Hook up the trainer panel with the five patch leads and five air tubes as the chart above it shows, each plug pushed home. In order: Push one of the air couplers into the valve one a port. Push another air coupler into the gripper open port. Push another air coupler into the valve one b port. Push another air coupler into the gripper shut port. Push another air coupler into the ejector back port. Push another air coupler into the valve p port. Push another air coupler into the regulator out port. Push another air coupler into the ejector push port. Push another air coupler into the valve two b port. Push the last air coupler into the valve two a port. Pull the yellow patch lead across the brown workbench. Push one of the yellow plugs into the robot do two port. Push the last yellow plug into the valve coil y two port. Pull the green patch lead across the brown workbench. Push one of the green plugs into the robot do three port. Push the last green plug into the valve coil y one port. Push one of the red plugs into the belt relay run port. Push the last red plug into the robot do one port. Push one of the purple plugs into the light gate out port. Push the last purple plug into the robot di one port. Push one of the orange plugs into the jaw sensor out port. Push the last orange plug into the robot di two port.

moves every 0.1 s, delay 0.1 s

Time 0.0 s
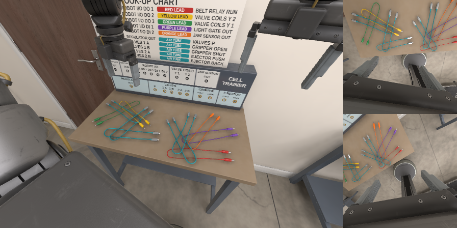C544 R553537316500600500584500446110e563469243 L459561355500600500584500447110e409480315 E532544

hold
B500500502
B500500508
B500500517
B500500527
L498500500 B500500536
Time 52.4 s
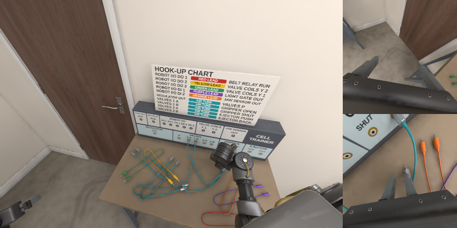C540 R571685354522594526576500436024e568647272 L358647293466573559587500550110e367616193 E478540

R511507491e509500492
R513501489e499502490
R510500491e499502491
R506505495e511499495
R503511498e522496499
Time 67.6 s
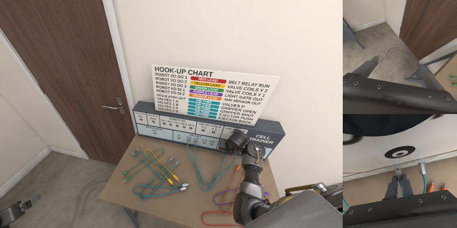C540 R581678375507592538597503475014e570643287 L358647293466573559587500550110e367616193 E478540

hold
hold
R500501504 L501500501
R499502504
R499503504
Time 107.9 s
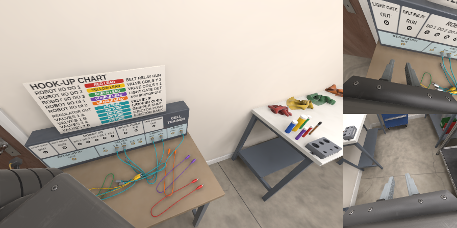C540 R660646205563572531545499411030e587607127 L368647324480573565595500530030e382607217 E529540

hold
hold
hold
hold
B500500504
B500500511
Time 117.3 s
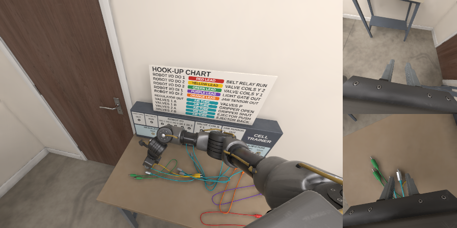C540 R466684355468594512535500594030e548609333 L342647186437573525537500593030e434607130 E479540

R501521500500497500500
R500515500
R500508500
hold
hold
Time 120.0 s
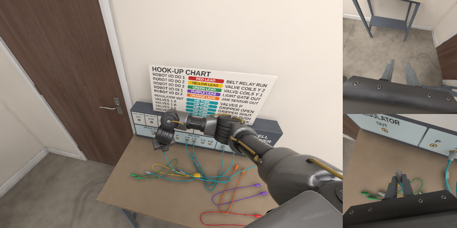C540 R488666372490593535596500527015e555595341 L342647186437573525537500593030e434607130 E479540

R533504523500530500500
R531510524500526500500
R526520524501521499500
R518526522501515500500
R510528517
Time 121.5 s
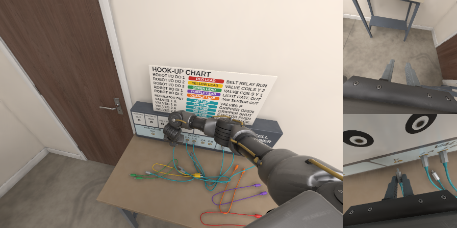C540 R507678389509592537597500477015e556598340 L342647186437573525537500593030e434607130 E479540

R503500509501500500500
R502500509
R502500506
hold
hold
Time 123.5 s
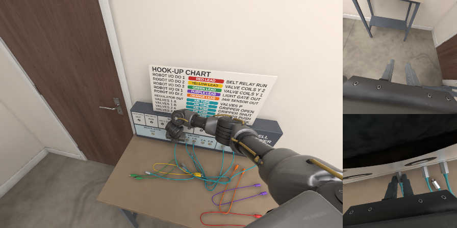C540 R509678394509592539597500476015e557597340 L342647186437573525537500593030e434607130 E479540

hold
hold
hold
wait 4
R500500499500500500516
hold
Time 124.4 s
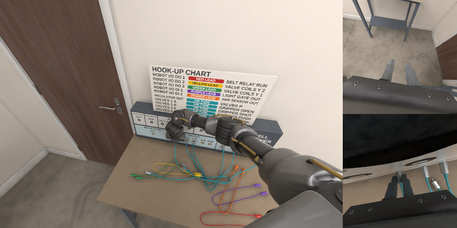C540 R509678394509592539597500477015e557597340 L342647186437573525537500593030e434607130 E479540

hold
R500499500
R500496499
R497484493500499500500
R493474485500496500500
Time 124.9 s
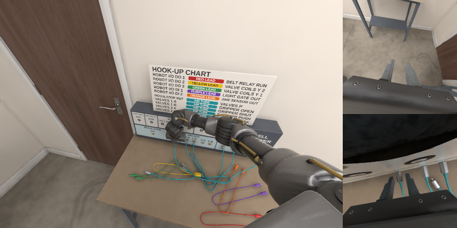C540 R509678394509592539597500477031e557597341 L342647186437573525537500593030e434607130 E479540

R482474477499486500500
R474483472499476500500
R468494468498469500500
R469501468499467500500
R470505468498466500500
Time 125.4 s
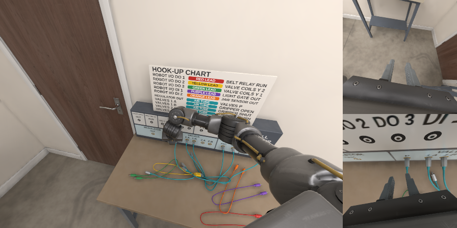C540 R500669383499592539600500503031e560596341 L342647186437573525537500593030e434607130 E479540

R471505469499466500500e504500500
R472505469499465499500
R472504469499465499500
R473504469498465499500
R472504468498465500500
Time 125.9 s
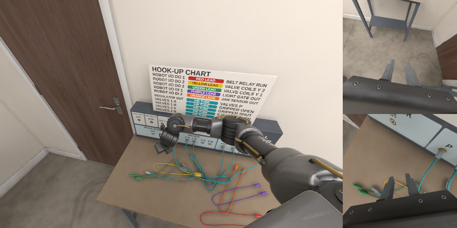C540 R486671368480593531583499556031e561597341 L342647186437573525537500593030e434607130 E479540

R473504467499466500500
R472505466499467500500
R472508466499470499500
R474511469499474499500
R481517477500482499500
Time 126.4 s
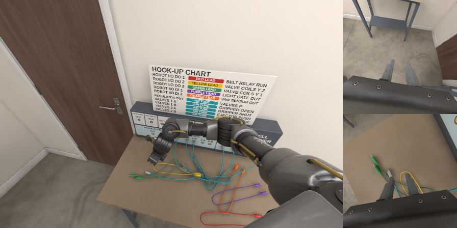C540 R473673353468594514541500591031e556598340 L342647186437573525537500593030e434607130 E479540

R489520486500489500500
R496515493e495504497
hold
hold
R500500500500500500500
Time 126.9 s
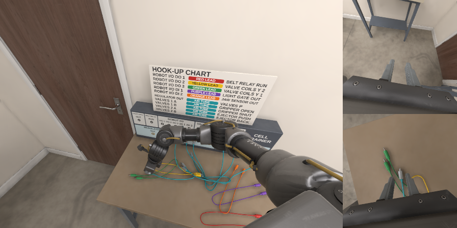C540 R468680346467594508524500597031e551600339 L342647186437573525537500593030e434607130 E479540

R500500500500500500494
R502508499500502500500
R506520499500505500500
R507528498500506500500
R505526500
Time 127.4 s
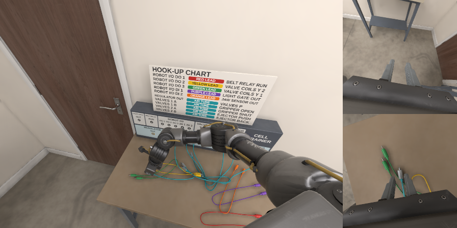C540 R469685346467594509527500596025e552602338 L342647186437573525537500593030e434607130 E479540

R502518499500502500500
R500509500
hold
hold
hold
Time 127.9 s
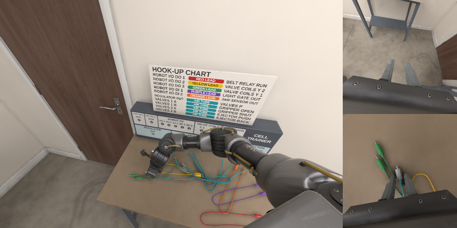C540 R470691346468594510530500595025e552606335 L342647186437573525537500593030e434607130 E479540

R501500500500500500476
hold
hold
hold
R497505502
R485501508500501500500
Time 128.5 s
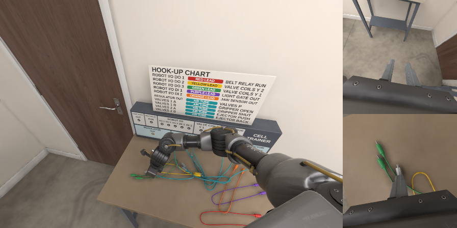C540 R469690346467594510530500595000e552606336 L342647187437573525537500593030e434607131 E479540

R473497515500504501500
R464493518501512502500
R463490519501520503500
R466489518502526504500
R471489518503528504500
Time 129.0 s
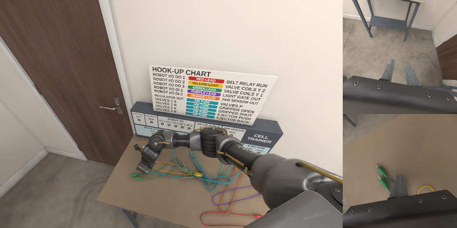C540 R457687352467593517546500589000e542605334 L342647186437573525537500593030e435607130 E479540

R474489516504529504500e471501490
R474489516504529504500e468499489
R474487516504529504500
R477483515504528503500
R485476510504524502500
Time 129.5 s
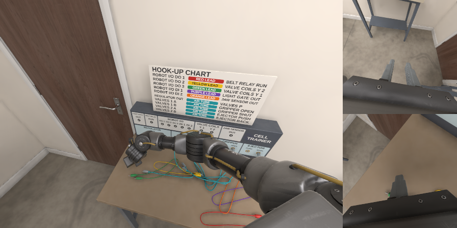C540 R444682360474590536581500558000e527605329 L342647186437573525537500593030e434607130 E479540

R494472506504520501500
R500480503502512501500
hold
hold
hold
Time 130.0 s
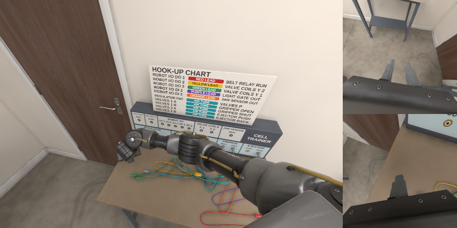C540 R442673363482588544593500538000e519604326 L342647186437573525537500593030e434607130 E479540

hold
B500500506
B500500521
R499500499 L501500499 B500500537
L500500498 B500500545
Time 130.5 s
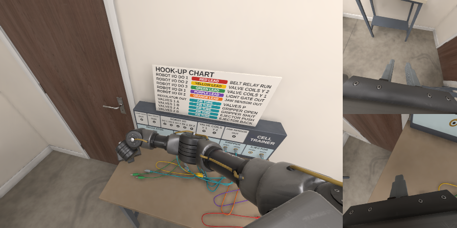C540 R442673362482588544592500538000e521604326 L342647186437573525537500593030e433607131 E479540

R498499498 B500500540
B500500524
hold
R503501502 L501499503
hold
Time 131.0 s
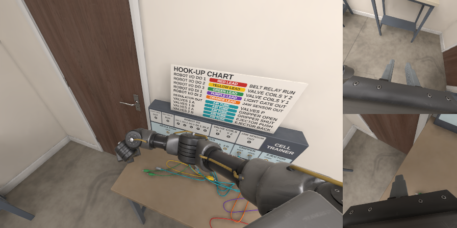C540 R442673362482588544593500538000e519604326 L342648186437573526537500593030e435607130 E479540

hold
hold
hold
hold
R501500501
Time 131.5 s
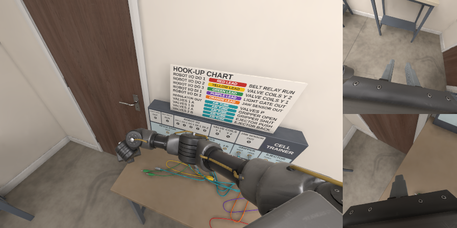C540 R442673362482588544592500538000e520604326 L342648186437573525537500593030e434607131 E479540

hold
hold
hold
R513500497501493500530
R527500495501486501500
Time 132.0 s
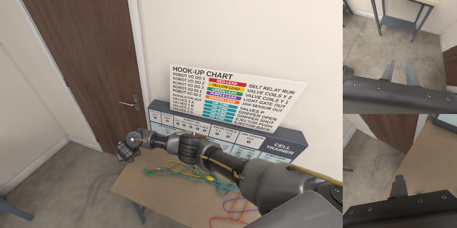C540 R442673362482588544592500538000e520604326 L342648186437573525537500593030e434607130 E479540

R540501493502478501500
R543500491502473502500
R543501489502469502500
R541501488502466502500e571491516
R539501488502466503500e568487512
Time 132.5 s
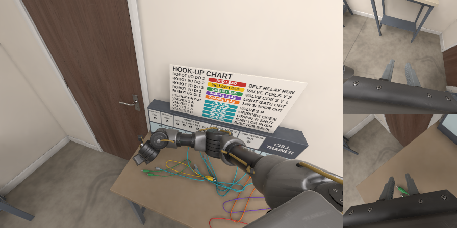C540 R459673358463586536570500571030e545607334 L342647186437573525537500593030e434607130 E479540

R540500489502467503500
R541503489501469503500
R540506489501473503500
R530514492500480503500
R519518494500488502500
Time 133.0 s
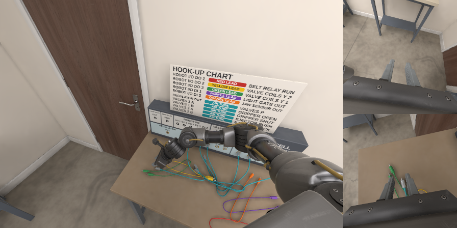C540 R478675353447583516528500596030e574602336 L342648186437573525537500593030e434607130 E479540

R508515497500494501500
R503507499
hold
hold
hold
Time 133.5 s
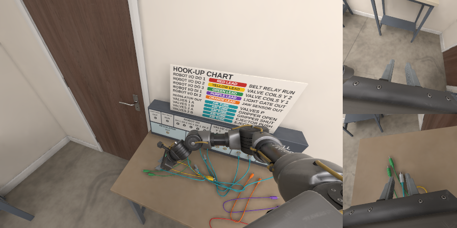C540 R482680352444582512520500598030e579603335 L342648186437573525537500593030e434607130 E479540

R498514500500502500494
R497527501500503500500
R497533500500503499500
R498525501
R500515500
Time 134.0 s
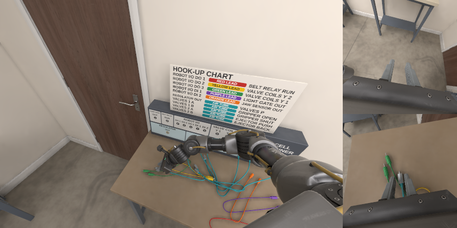C540 R481689352445583513523500597024e577607332 L342648186437573525537500593030e434607130 E479540

hold
hold
hold
hold
R500500500500500500476
hold
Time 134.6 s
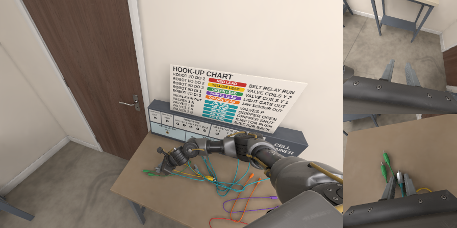C540 R481691352445583514524500597024e576609331 L342648186437573525537500593030e434607130 E479540

hold
hold
hold
hold
R500492502500501500500
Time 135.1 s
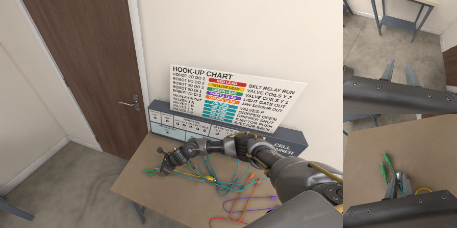C540 R481691352445583514524500597015e576609331 L342648186437573525537500593030e434607130 E479540

R500478505500502500500e504488508
R500466510500508500500e507483510
R500461512500516500500
R501461513500524500500
R501463515500528501500
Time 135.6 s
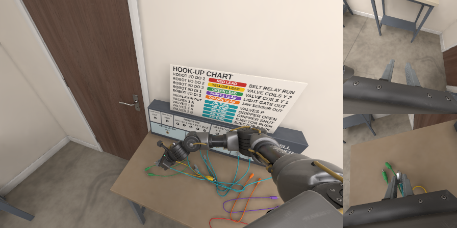C540 R481679356448583521537500593015e578605334 L342648186437573525537500593030e434607130 E479540

R502469518500529501500
R502475522500530500500
R502481526500531500500e477497507
R502487529500531500500e472498506
R502492530500531500500
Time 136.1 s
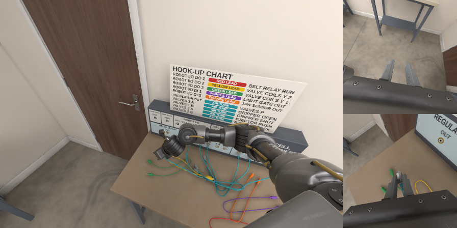C540 R482666366463582543576500565015e574602336 L342647186437573525537500593030e434607130 E479540

R503497530500531499500
R503499531500531499500
R503500531500531499500
R503500531500531500500
R504501531500531500500
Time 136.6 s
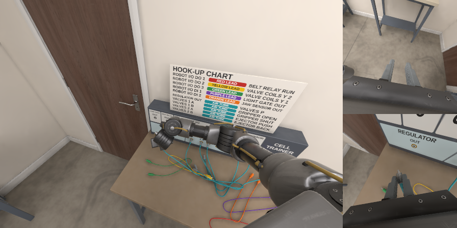C540 R484664380488582555598500521015e558604337 L342647186437573525537500593030e434607130 E479540

R504503532500530500500e458494499
R504505533500530499500e457489500
R505511532500527499500e460487499
R506521529500523500500e463490496
R506527523501515500500e473494496
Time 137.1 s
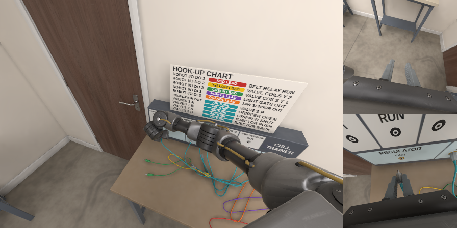C540 R486667395515583554597499474015e539601336 L342648186437573525537500593030e434607130 E479540

R506527518
R504520512
hold
hold
hold
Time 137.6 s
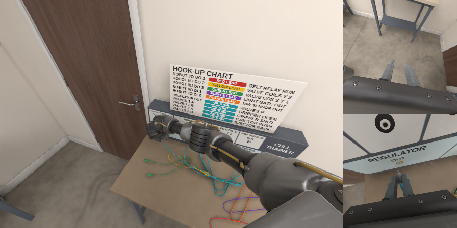C540 R488676402520582553594500465015e530600334 L342647186437573525537500593030e434607130 E479540

R500501500
hold
hold
hold
hold
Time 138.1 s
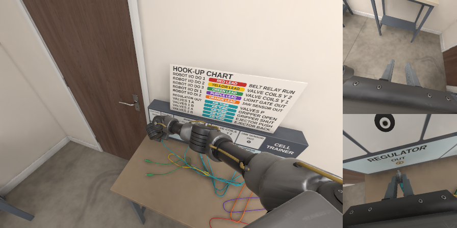C540 R488677402520582553594500465015e530600334 L342647186437573525537500593030e434607130 E479540

hold
R505500503501501500500
R509500506503501499500
R510500509
R507500509
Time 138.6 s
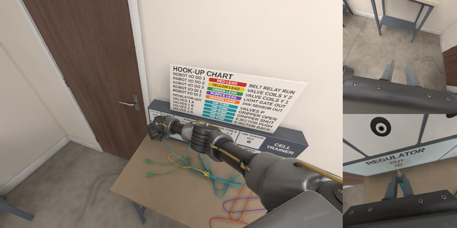C540 R490677403521581555593500464015e532600334 L342647186437573525537500593030e434607130 E479540

R505499510
R504500509
hold
hold
hold
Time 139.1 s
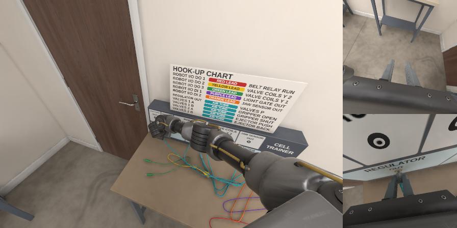C540 R492677407521581555593500464015e531599335 L342647186437573525537500593030e434607130 E479540

hold
R502500506
R503500510
R504500512
R504500512
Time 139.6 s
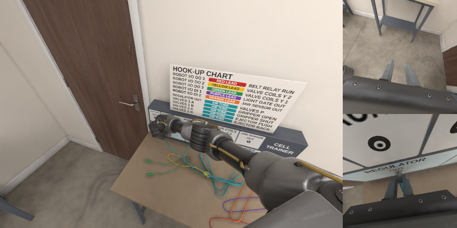C540 R492677408521581555593499464015e531599336 L342647187437573525537500593030e434607131 E479540

hold
hold
R501500504
R500499500
R500499499
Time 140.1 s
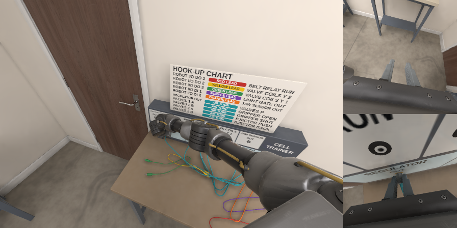C540 R492677409521581554593499464015e530598335 L342647186437573525537500593030e434607131 E479540

hold
hold
hold
hold
R500500500500500500500
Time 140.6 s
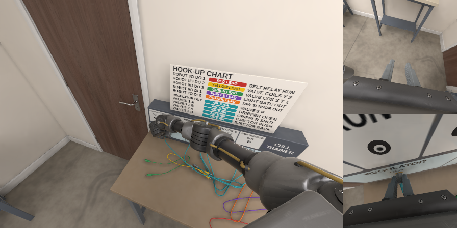C540 R492677408521581555593500464015e531599335 L342647186437573525537500593030e434607130 E479540

hold
hold
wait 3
R500500500
hold
R500500500500500500515
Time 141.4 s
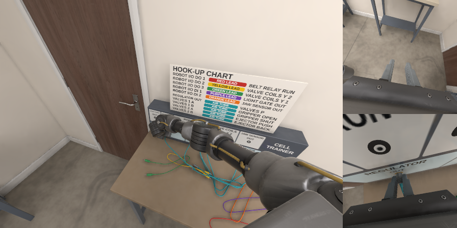C540 R492677408521581555593500464015e531599335 L342647186437573525537500593030e434607130 E479540

hold
hold
hold
R500497498
R498485492
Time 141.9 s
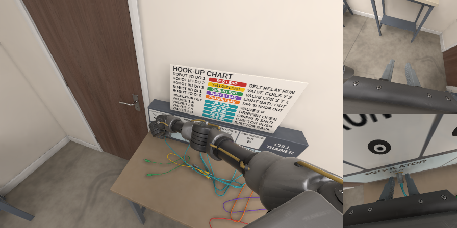C540 R492677408521581555593500464030e531599335 L342647186437573525537500593030e434607130 E479540

R500473485499497500500
R512470478498490501500
R528475473496482501500
R538484468495476501500e575510503
R538490464494472500500e574505499
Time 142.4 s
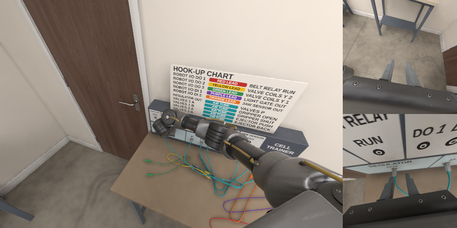C540 R498666399512582555598500479030e548601338 L342648186437573525537500593030e435607130 E479540

R536495462493470499500
R533497461492469499500
R532497462492469499500
R532497462493468498500
R533496461493468497500
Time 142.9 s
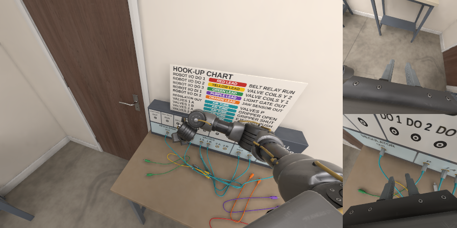C540 R514663381487588546596500528030e580602335 L342648186437573525537500593030e434607130 E479540

R534497461493469497500
R535496460493470497500
R535497459494471496500
R534499461496475496500e541483484
R531504465497479497500
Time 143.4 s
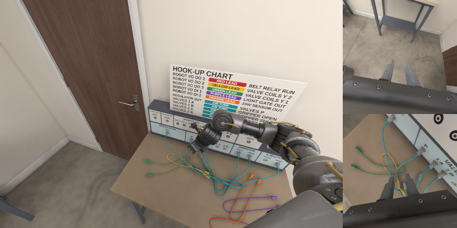C540 R529661363474592528572499569030e604596328 L342647186437573525537500593030e434607130 E479540

R523513475497486498500
R514518485498491499500
R506515493
hold
hold
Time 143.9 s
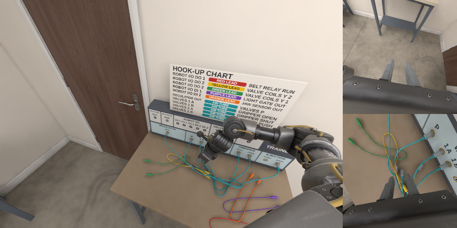C540 R537666354472594521559500581030e615593322 L342647186437573525537500593030e434607130 E479540

hold
hold
hold
R504512505500502500492
R508526509500504500500
R508539508500509500500
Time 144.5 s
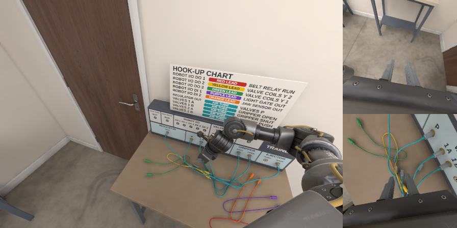C540 R538667354472594521559500581030e615593321 L342647186437573525537500593030e434607130 E479540

R505542504500512500500
R502538501500510500500
R500530499500506500500
R495517496
R492508491
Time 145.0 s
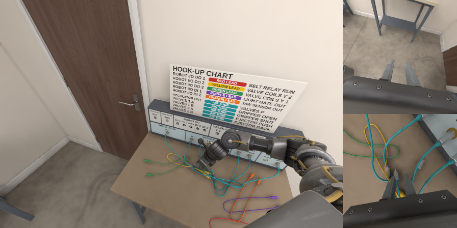C540 R540685357475594524570500572022e613602317 L342647186437573525537500593030e434607130 E479540

R493508492
R497512496
R499514499
R500511500
hold
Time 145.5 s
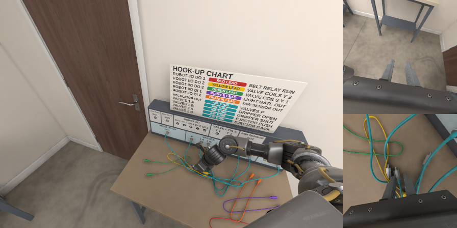C540 R538690354475594524570500571022e611606316 L342647186437573525537500593030e434607130 E479540

hold
R500500500
hold
hold
hold
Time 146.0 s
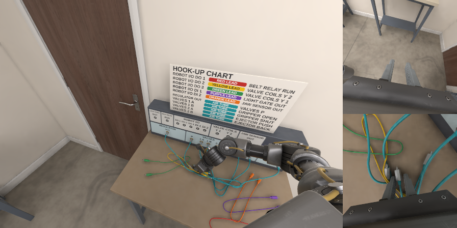C540 R538692354475594524570500571022e611606315 L342647186437573525537500593030e434607130 E479540

hold
hold
hold
hold
hold
